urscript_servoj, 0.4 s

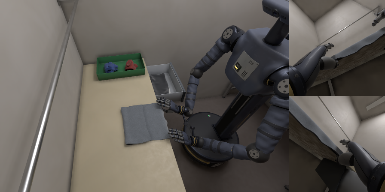R joints 26 8 -80 63 -85 -88 115, 556 -49 761, 93 -25 -27, 28 0 96, 62, tips 14 57 117, 24 130 110, 4 136 116, -15 131 110, -34 116 93. L joints 25 33 -79 71 -100 -77 148, 555 170 767, 97 -15 -18, -18 0 -98, 65, tips 12 -53 119, 24 -130 110, 4 -136 116, -15 -131 110, -34 -117 93. Torso joints 664. Base. Camera 784 537 1636, -13 -63 -76, -98 19 0
servoj([0.4479, 0.1419, -1.3932, 1.0983, -1.4782, -1.5408, 2.0095]) # right
rq_move(91) # right
set_thumb([0.014, 0.057, 0.117]) # right
set_index([0.024, 0.130, 0.110]) # right
set_middle([0.004, 0.136, 0.116]) # right
set_ring([-0.015, 0.131, 0.110]) # right
set_little([-0.034, 0.116, 0.093]) # right
servoj([0.4329, 0.5739, -1.3821, 1.2457, -1.7528, -1.3468, 2.5868]) # left
rq_move(82) # left
set_thumb([0.012, -0.053, 0.119]) # left
set_index([0.024, -0.130, 0.110]) # left
set_middle([0.004, -0.136, 0.116]) # left
set_ring([-0.015, -0.131, 0.110]) # left
set_little([-0.034, -0.117, 0.093]) # left
set_torso([0.664])
set_base([0.000, 0.000, 0.0000])

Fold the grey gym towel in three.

servoj([0.4426, 0.1816, -1.3853, 1.2115, -1.4700, -1.5359, 1.9331]) # right
rq_move(81) # right
set_thumb([0.013, 0.053, 0.118]) # right
set_ring([-0.015, 0.131, 0.111]) # right
servoj([0.4250, 0.6332, -1.3674, 1.3762, -1.7105, -1.2981, 2.5145]) # left
rq_move(91) # left
set_thumb([0.013, -0.056, 0.118]) # left
set_index([0.025, -0.130, 0.110]) # left
set_base([0.000, 0.000, -0.0001])
